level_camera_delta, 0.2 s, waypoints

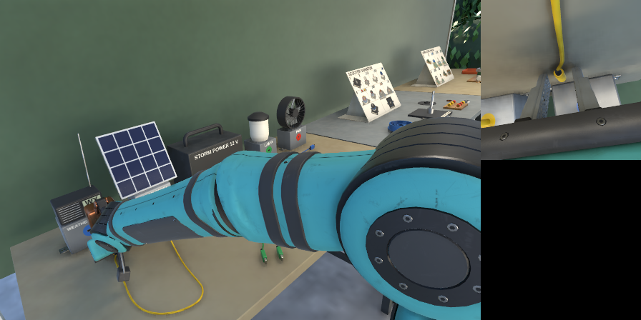R -383 484 613, -47 69 56, -76 1 -65, 30. Camera 500, -4 39 92, 100 9 0

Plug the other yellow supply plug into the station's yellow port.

R500500500500500500500
